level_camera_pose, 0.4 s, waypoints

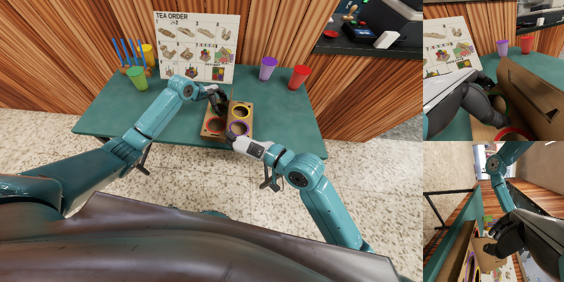R 85 417 257, -15 65 75, -92 -37 13, 23, tips 15 29 124, 21 66 125, 4 68 124. L 46 458 453, 53 84 -13, -26 1 -97, 77, tips 15 0 124, 21 -93 125, 2 -92 126. Base. Camera 532, 0 86 51, 100 0 0
R521604314485565575408463513023t500500500i500500500m500500500 L511615363553584487474501403077t500500500i500500500m500500500 B500500500

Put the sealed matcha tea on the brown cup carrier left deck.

R522604311485565575408463513021i500499500m501497501 L496595358553584486474500403077m501499500
